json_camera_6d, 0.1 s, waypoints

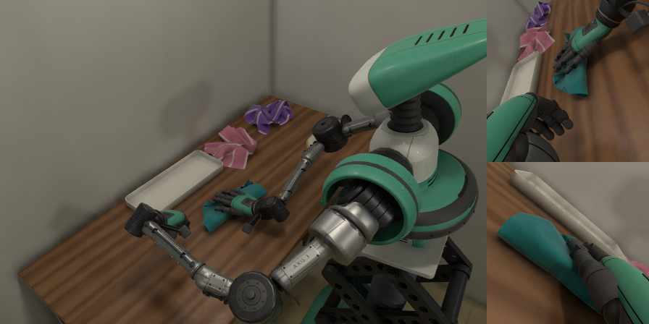R -28 195 1291, -21 60 77, -71 -64 30, 28, tips 56 104 75, 27 143 97, 5 150 106, -17 145 97, -40 123 85. L -183 225 1081, 3 77 63, -33 61 -72, 51, tips 14 -14 124, 21 -79 125, 4 -80 126, -13 -80 122, -28 -82 109. Base. Camera 1708, -4 -78 -62
{"right": {"position": [-0.028, 0.195, 1.291], "rotation": [-0.672, 0.484, -0.560, -0.709, -0.640, 0.298], "gripper": 0.028, "thumb": [0.056, 0.104, 0.075], "index": [0.027, 0.143, 0.097], "middle": [0.005, 0.150, 0.106], "ring": [-0.017, 0.145, 0.097], "little": [-0.040, 0.123, 0.085]}, "left": {"position": [-0.183, 0.225, 1.081], "rotation": [0.943, 0.190, -0.273, -0.331, 0.606, -0.723], "gripper": 0.051, "thumb": [0.014, -0.014, 0.124], "index": [0.021, -0.079, 0.125], "middle": [0.004, -0.080, 0.126], "ring": [-0.013, -0.080, 0.122], "little": [-0.028, -0.082, 0.109]}, "base": [0.000, 0.000, 0.000]}

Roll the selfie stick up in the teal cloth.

{"right": {"position": [-0.015, 0.202, 1.282], "rotation": [-0.671, 0.486, -0.560, -0.712, -0.633, 0.304], "gripper": 0.029, "thumb": [0.056, 0.103, 0.076], "index": [0.027, 0.144, 0.097], "middle": [0.005, 0.154, 0.101], "ring": [-0.017, 0.144, 0.098], "little": [-0.040, 0.122, 0.085]}, "left": {"position": [-0.183, 0.225, 1.081], "rotation": [0.939, 0.198, -0.280, -0.342, 0.601, -0.722], "gripper": 0.052, "thumb": [0.014, -0.013, 0.124], "index": [0.021, -0.080, 0.125], "middle": [0.004, -0.080, 0.126], "ring": [-0.013, -0.080, 0.122], "little": [-0.027, -0.082, 0.109]}, "base": [-0.001, 0.000, 0.000]}
